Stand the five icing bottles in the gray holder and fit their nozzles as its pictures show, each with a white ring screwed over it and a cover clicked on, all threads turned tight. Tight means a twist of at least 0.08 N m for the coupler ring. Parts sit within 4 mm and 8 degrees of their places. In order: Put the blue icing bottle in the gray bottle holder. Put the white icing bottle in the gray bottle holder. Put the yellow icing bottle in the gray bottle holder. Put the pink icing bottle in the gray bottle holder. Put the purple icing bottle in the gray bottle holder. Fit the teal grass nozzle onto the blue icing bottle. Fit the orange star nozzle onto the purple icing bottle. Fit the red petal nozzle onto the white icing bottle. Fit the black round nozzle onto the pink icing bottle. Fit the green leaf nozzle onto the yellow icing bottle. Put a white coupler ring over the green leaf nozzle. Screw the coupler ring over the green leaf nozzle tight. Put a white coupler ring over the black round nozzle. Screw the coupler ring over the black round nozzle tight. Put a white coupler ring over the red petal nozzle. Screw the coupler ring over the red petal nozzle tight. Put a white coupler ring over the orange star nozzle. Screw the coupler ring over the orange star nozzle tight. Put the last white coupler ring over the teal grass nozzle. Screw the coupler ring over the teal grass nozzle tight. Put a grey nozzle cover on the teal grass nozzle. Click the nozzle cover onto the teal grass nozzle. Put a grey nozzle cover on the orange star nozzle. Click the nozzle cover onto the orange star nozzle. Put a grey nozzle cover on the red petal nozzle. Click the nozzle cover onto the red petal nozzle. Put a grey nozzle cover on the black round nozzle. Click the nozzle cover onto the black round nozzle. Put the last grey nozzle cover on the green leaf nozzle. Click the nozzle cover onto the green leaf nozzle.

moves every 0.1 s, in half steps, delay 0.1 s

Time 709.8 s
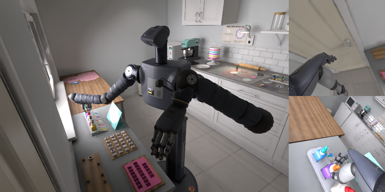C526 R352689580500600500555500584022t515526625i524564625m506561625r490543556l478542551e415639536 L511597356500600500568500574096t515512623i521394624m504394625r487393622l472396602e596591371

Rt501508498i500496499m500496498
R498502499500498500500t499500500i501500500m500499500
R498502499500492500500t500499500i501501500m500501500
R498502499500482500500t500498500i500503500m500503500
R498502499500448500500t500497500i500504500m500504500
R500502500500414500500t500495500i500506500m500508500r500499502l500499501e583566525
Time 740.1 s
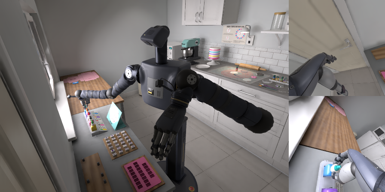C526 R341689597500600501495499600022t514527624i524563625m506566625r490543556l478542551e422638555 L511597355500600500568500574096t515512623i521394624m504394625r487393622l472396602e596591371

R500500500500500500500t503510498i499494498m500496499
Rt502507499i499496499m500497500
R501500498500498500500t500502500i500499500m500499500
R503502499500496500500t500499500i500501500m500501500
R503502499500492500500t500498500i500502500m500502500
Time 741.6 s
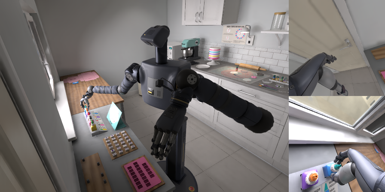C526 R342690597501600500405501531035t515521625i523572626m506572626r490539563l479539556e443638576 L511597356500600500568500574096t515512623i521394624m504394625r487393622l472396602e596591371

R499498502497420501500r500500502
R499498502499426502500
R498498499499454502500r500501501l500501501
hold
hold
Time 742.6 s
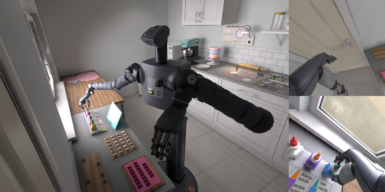C526 R342689597500600500409500458035t515521625i523572626m506572626r490540566l478539560e432627576 L511597356500600500568500574096t515512623i521394624m504394625r487393622l472396602e596591371

R502500501
hold
hold
Rt500505500i500495500m500495500
R500500500500502500500i500494500m500494500
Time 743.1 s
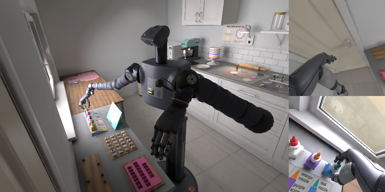C526 R342690597500600500409500458035t515522625i523572626m506572626r490540566l478539560e432627576 L511597356500600500568500574096t515512623i521394624m504394625r487393622l472396602e596591371

Rt500505500i500494500m500494500
R500500500500504500500t500501500i500499500m500499500
R500500500500510500500t500508498i500496499m500496498r500500499l501500499
R500500500500520500500t501518494i499491497m500492496r500500497l501500497
R500500500500544500500t502524492i499488496m499489495e542534503
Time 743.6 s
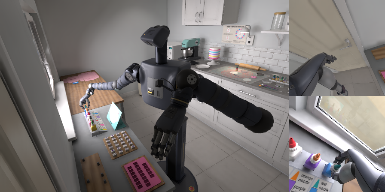C526 R342690597500600500407500464024t515527624i524566626m506566625r490540566l479539559e433628577 L511597356500600500568500574096t515512623i521394624m504394625r487393622l472396602e596591371

R500498500500568500500t503522493r500500497e549552488
R500498500502580501500t503524492i498487496m499488496r500500497l500500498e538554477
R501498498500584500500l500500498
R501498498500588500500t503523492m500489496r500500497l501501498
R500500500500596500500t503521493i498488496m500490496r500500497l501501498
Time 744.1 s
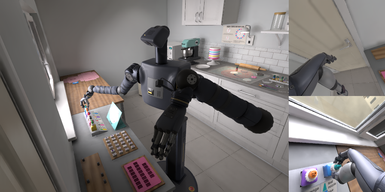C526 R342690597501600500405501531022t515528624i524566625m505565625r490540561l479539555e443640574 L511597356500600500568500574096t515512623i521394624m504394625r487393622l472396602e596591371

R500500500500602500500t503519494i499490497m500492497l500501498
R498498499501606498500t502518495r500501497l500500498
R498498499501606498500t502517495m500493497l500500498
R500498500503594499500t502516496i498491498l500501498
R502498501501574498500m500493498r499501499
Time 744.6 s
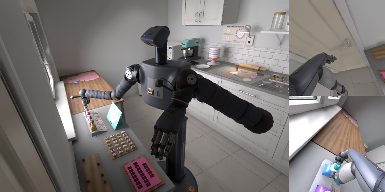C526 R342690597499600499471500596022t515528624i524565625m506565625r490541557l479540552e431644558 L511597356500600500568500574096t515512623i521394624m504394625r487393622l472396602e596591371

R502498501501540498500t502515496m500494498
R502498501501512498500i499492498r499501499
Rt502513497r500502499
Rt502512497i499493498m500495498
R500498500
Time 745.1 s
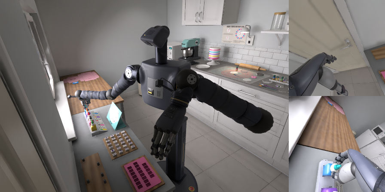C526 R342690597500600500496500600023t515528624i524566626m506565625r490543556l478542551e422639553 L511597356500600500568500574096t515512623i521394624m504394625r487393622l472396602e596591371

Rt501512497
R498498499
R498496499
hold
hold
Rt501511497i499494498
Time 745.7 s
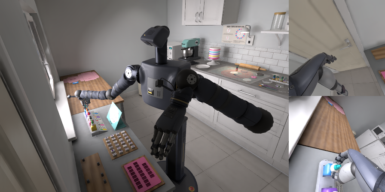C526 R342690597500600500496500600023t515527624i523566625m506565625r490543556l478542551e422639553 L511597356500600500568500574096t515512623i521394624m504394625r487393622l472396602e596591371

R500498500500498500500t500505499i500497499m500498499
R502498501500492500500t500499500i500501500m500501500
R502500501500482500500t500498500i500502500m500502500
R500500500500456500500t500497500i500503500m500503500
R502500501500426500500t500496500i500504500m500504500
R504500502500406500500i500504500m500504500r500499502l500499502
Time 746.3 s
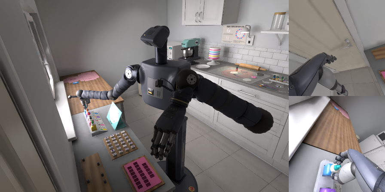C526 R341689597500600500478500598028t515525624i523568625m506568625r490543556l478542551e426642556 L511597355500600500568500574096t515512623i521394624m504394625r487393622l472396602e596591371

R502500501498396499500r500498506l500498505
R500500500497396501500r500499504l500499504
R500500500499400502500r500497504
R499500502499406502500r500498504l500500502
R499500502499412502500
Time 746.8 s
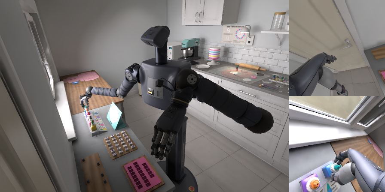C526 R342689597501600500408501540035t515522624i523572625m506571625r490541561l478540555e442642570 L511597356500600500568500574096t515512623i521394624m504394625r487393622l472396602e596591371

R499498502497416501500
R500500500498416499500r500500502l501500502
R500500500500426500500
R500498500499458502500r500501501
Rr500501501l500500501
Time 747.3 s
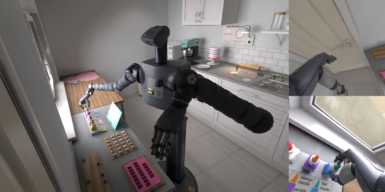C526 R342690597501600500407501463035t515522624i523572625m506572625r490539565l479540558e433630576 L511597356500600500568500574096t515512623i521394624m504394625r487393622l472396602e596591371

hold
Rl500499501
hold
hold
R500502500
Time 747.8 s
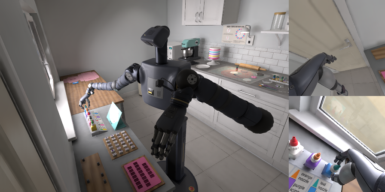C526 R342689597500600500409500458035t515522624i523572625m506572625r490540566l478539559e431629575 L511597356500600500568500574096t515512623i521394624m504394625r487393622l472396602e596591371

R500502500
hold
R500500500
hold
Rt500502500i500498500m500499500
Rt500505500i500495500m500495500
R500500500500502500500t500505500
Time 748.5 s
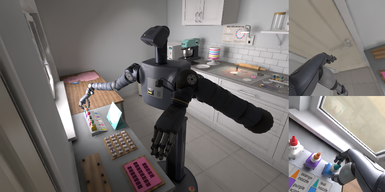C526 R342690597500600500409500458035t515522624i523572625m506571625r490540566l478539559e431629575 L511597356500600500568500574096t515512623i521394624m504394625r487393622l472396602e596591371

R500500500500504500500t500505500i500495500m500495500
R502500501500504500500t500501500i500499500m501500500
R500500500500508500500t501512497i500495499m500496498r500500498l501500499
R500500500500514500500t502523492i499490497m500490496r500500497l501500497
R502500501500536500500t503527490i498487496m499488495
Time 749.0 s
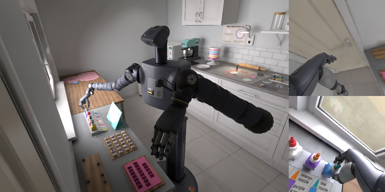C526 R342690597500600500408500462025t515527624i524567625m506567625r490540566l479539559e432630575 L511597356500600500568500574096t515512623i521394624m504394625r487393622l472396602e596591371

R500500500500562500500t502523492r500500497l501500497
R501500498500576500500i498486495m500487495r500500497l501500497e543546486
R501500498500582500500i498486496m500488496e525550467
R498500499500586500500t503520494i499488497m500490497r500500497l500500498
R498500499500594500500t503519494i498490497r500500497l500500498
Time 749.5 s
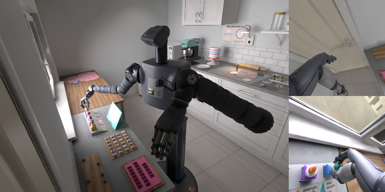C526 R342690597500600500400500509021t514529624i524566625m506566624r490540561l479539555e442640573 L511597356500600500568500574096t515512623i521394624m504394625r487393622l472396602e596591371

R500500500500602500500t503516495i498491497m500492497
R500500500501606498500t503513496i498493498m500494498r500501498l500501498
R498500499501606498500t502512497i499493498
R498500499501598498500r499501498
R500500500501584498500t502515496i499492498r499501499l500501499
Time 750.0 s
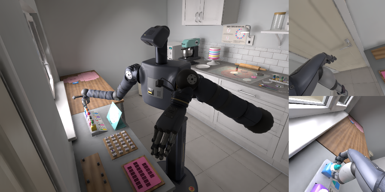C526 R342690597499600499457500590022t515528624i523566625m506565625r491541558l479540552e432645558 L511597356500600500568500574096t515512623i521394624m504394625r487393622l472396602e596591371

R502498501501552498500
Rr500502499
Rl500501500
hold
hold
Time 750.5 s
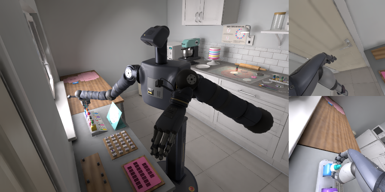C526 R342690597500600500496500600022t515528624i524565625m506565625r490542556l478541551e422639552 L511597356500600500568500574096t515512623i521394624m504394625r487393622l472396602e596591371

hold
Rt502514496i499493498
R500498500
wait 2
Rt501508498i499496499m500496499
R501498498500498500500t500501500i500499500m500499500
R501498498500492500500t500499500i500501500m500501500
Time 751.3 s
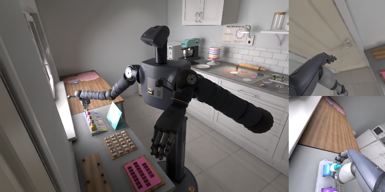C526 R342690597500600500496500600022t515528624i524566625m506566625r490543556l478542551e422639552 L511597356500600500568500574096t515512623i521394624m504394625r487393622l472396602e596591371

R500498500500482500500t500498500i500503500m500503500
R502500501500456500500t500497500i500504500m500504500
R502500501500426500500t500496500i500504500m500504500
R502500501500406500500
R501498503499396502500m500502500r500498504l500500503
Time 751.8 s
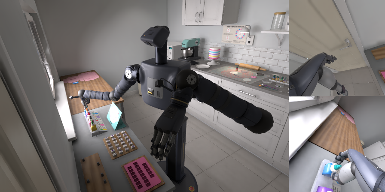C526 R342690597501600500462500593031t514524624i524570625m506570625r490543556l478542551e430644556 L511597355500600500568500574096t515512623i521394624m504394625r487393622l472396602e596591371

R501500503497396501500i500501500r500499504l500499503
R499500502497400501500t501499500r500498507l501498506
R497500501499406502500l500499503
R500498500499412502500r500499505l500500503
R500498500499416502500r500500502l500500502
